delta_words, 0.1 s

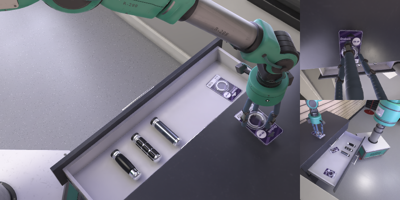R 248 1000 603, -1 100 0, -13 0 -99, 62. Camera 1307, -6 82 56, 100 7 0

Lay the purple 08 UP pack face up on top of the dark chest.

R right 6 down 25 near 10 tipaway 0 close 3
